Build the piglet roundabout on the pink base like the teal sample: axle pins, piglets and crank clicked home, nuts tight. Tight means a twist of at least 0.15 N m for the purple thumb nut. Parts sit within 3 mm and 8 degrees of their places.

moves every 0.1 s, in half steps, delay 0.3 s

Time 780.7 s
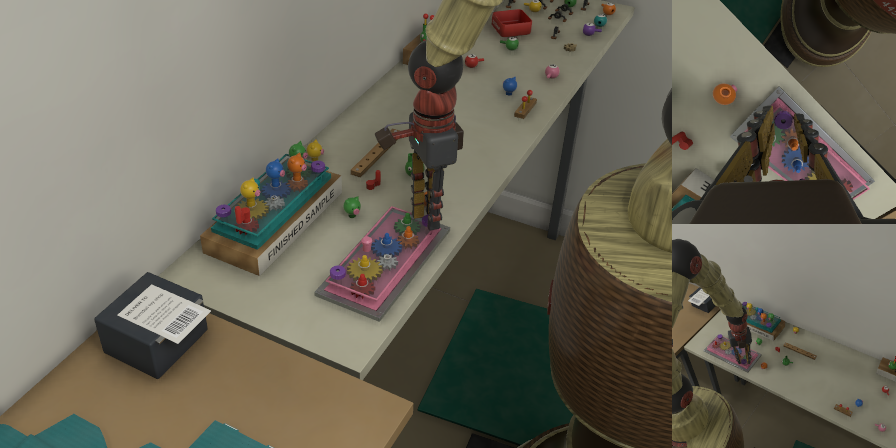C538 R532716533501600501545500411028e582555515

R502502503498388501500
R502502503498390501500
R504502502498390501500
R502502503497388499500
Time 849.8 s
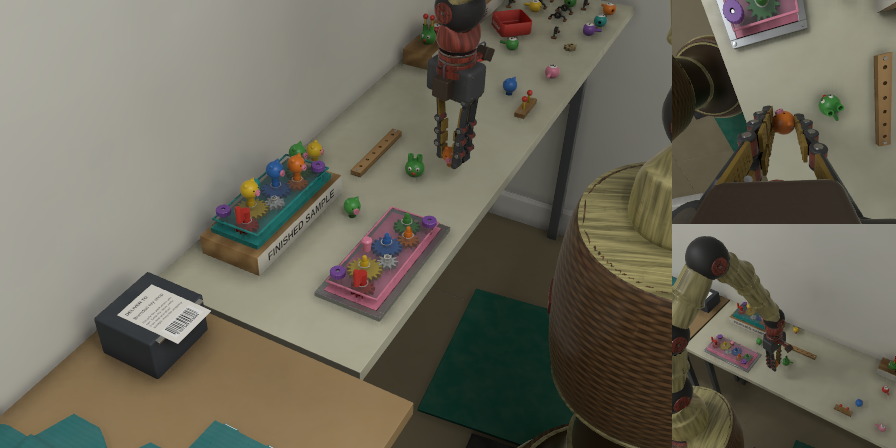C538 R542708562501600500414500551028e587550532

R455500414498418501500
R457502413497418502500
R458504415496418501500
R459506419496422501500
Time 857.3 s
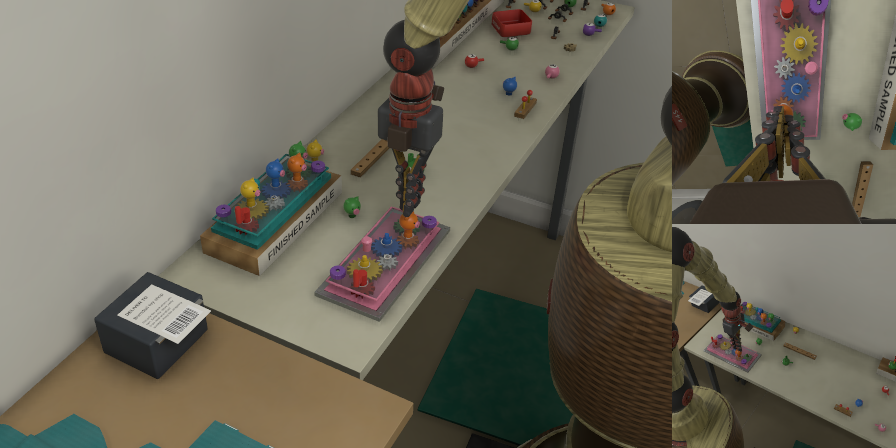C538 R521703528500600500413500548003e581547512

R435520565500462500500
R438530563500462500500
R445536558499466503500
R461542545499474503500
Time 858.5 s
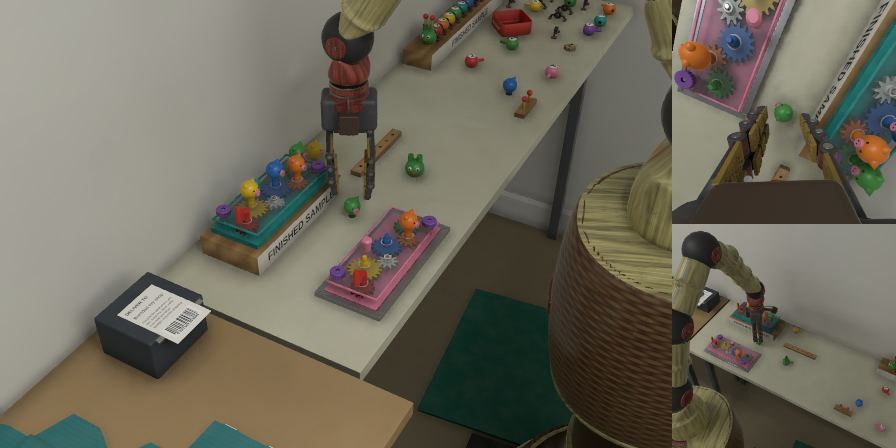C538 R499712550500600500400500506043e563561526

R503522501500484500500
R503534501
R501538502
R502538503
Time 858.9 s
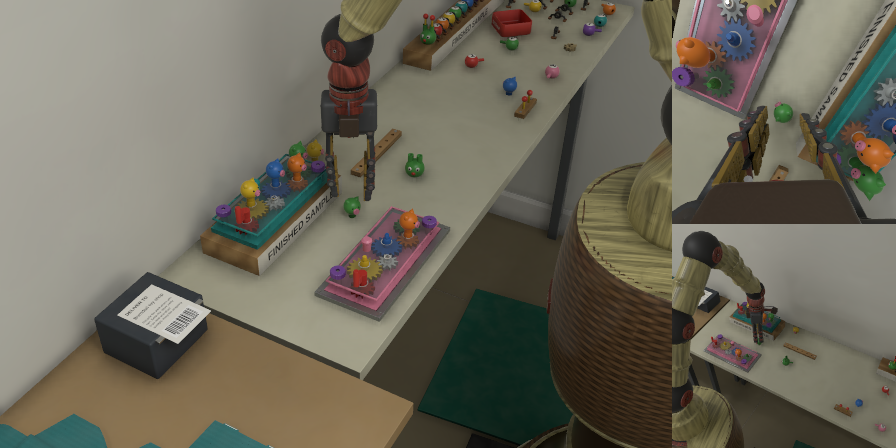C538 R499714550500600500400500500043e562562526

R504532502
R504520502
hold
hold
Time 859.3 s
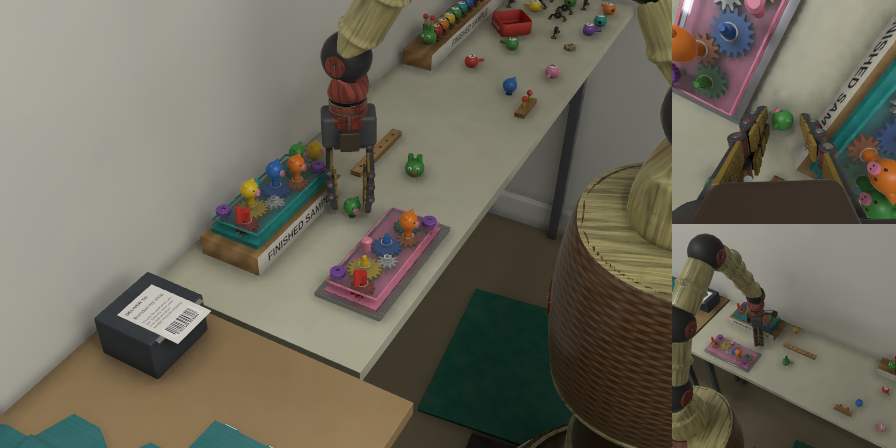C538 R499722550500600500400500499043e558566528

R503500501498498501478
Re461514485
R504502502
hold
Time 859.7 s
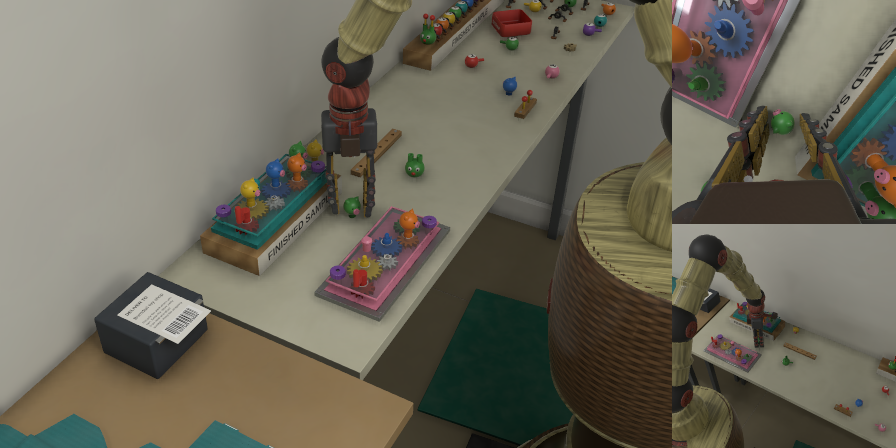C538 R499722550500600500400500498043e558566528

hold
hold
hold
hold
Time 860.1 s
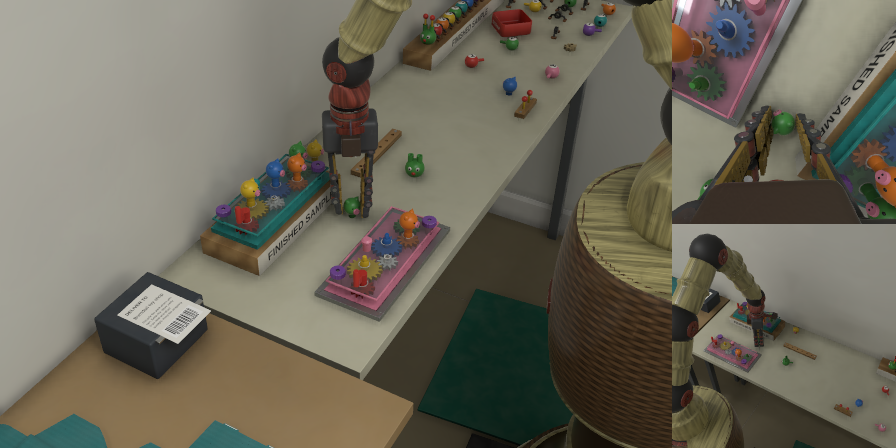C538 R499722550500600500400500498029e557566529

hold
R502502503499500498490
hold
hold
hold
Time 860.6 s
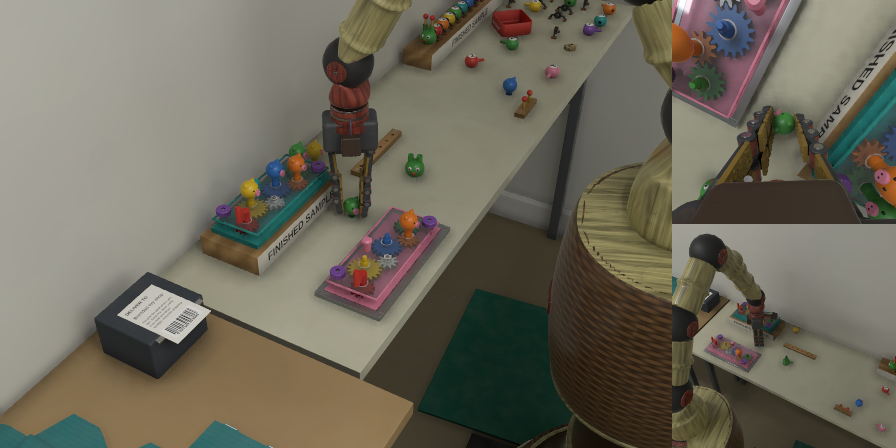C538 R499722550500600500400500498028e557566529

hold
hold
hold
R501498502
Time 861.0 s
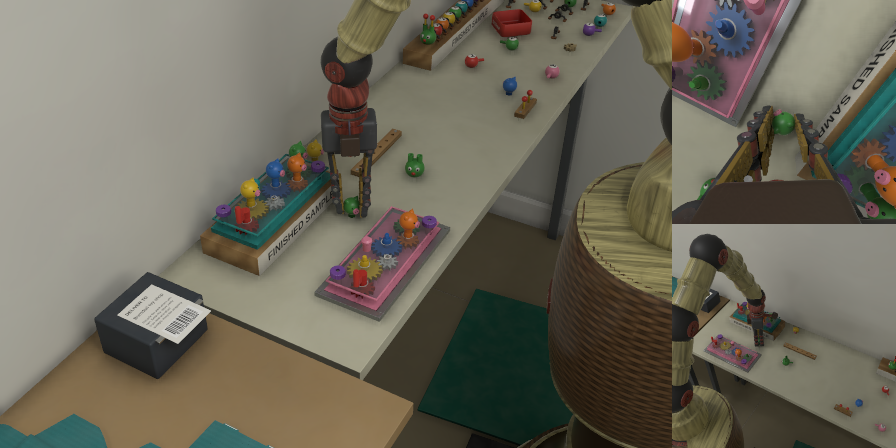C538 R499722550501600500400501498028e557566529

R503490501
R514472496500492500500
R528456488500484500500
R543454481498474501500
R553462475498466501500
R558474471497462499500
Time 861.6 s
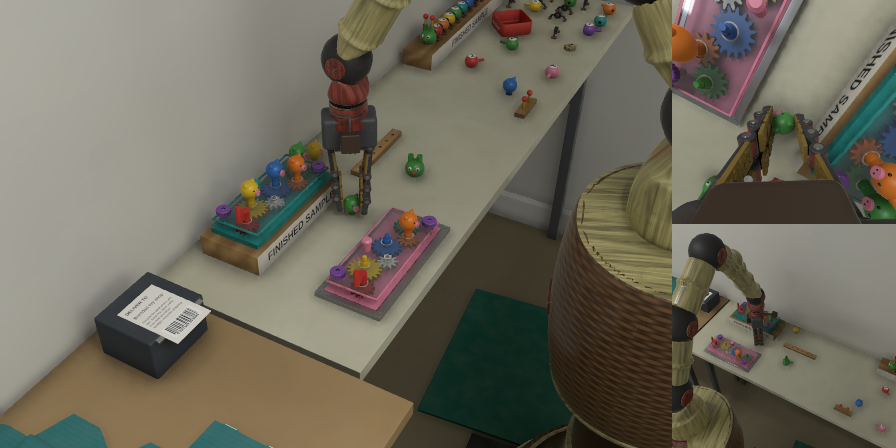C538 R500718549501600500400501494028e561562526

R558480471499462498500
R558486471499462498500
R556492472499464498500
R551498476497468499500
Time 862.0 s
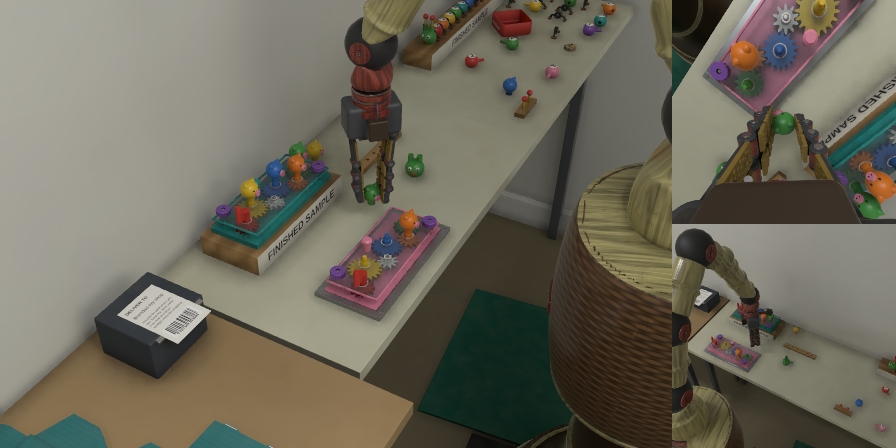C538 R510710543500600500404500471028e570554521

R542502480497474499500
R525506491497484499500
R512510497
R502508503499498498500
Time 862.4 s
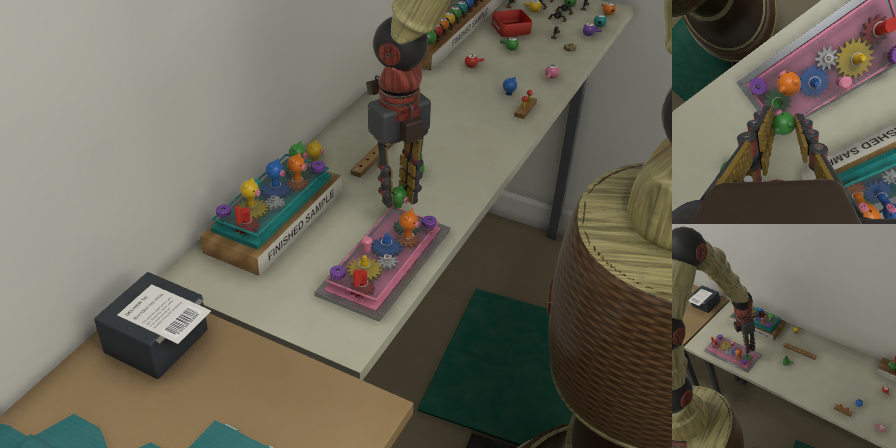C538 R522709537500600501415500447028e576550518

R502506503
hold
R504502502
hold
